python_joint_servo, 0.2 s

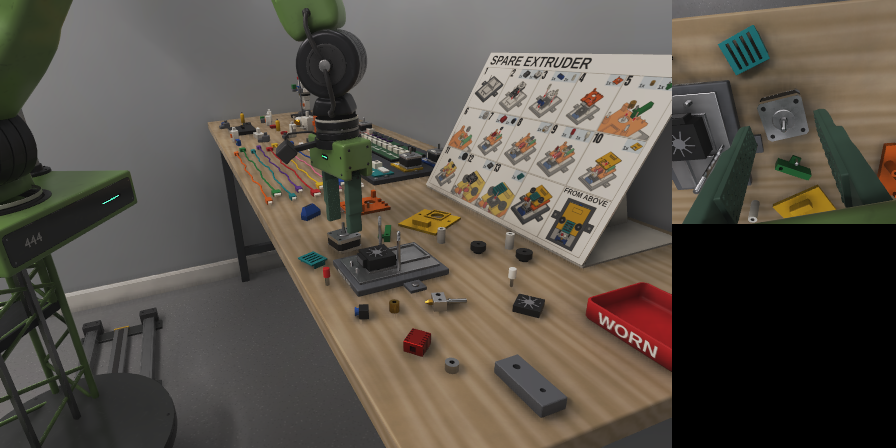R joints 0 37 124 0 19 -40, 710 5 42, 0 0 -100, -65 76 0, 54. Torso joints 597. Base. Camera 846 -644 317, -21 90 -38, 98 20 -7
arm.servo_j([-0.008, 0.643, 2.156, 0.004, 0.340, -0.705])
arm.gripper.move(0.054)
torso.move(0.597)
base.move(0.000, 0.000, 0.000)

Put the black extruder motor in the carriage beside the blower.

arm.servo_j([-0.008, 0.665, 2.161, 0.004, 0.313, -0.705])
